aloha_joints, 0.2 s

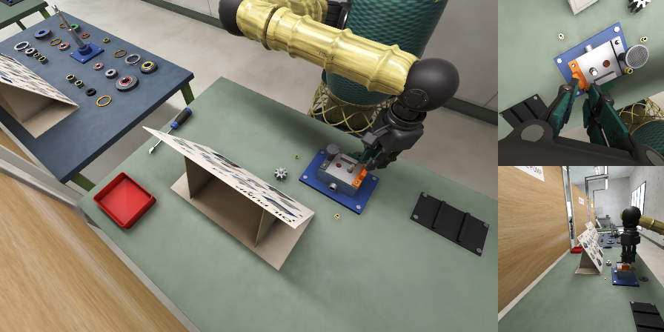R joints 117 19 83 93 -65 -91 -52, 697 89 147, 0 0 -100, -82 -57 0, 19. Torso joints 408. Base. Camera 1113 -21 674, -44 -29 -85, -43 90 -8
[2.036, 0.336, 1.449, 1.629, -1.135, -1.585, -0.906, 0.17, 0.408, 0.000, 0.000, 0.000]

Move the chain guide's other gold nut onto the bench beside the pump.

[2.005, 0.346, 1.496, 1.686, -1.160, -1.600, -1.202, 0.17, 0.406, 0.000, 0.000, 0.000]
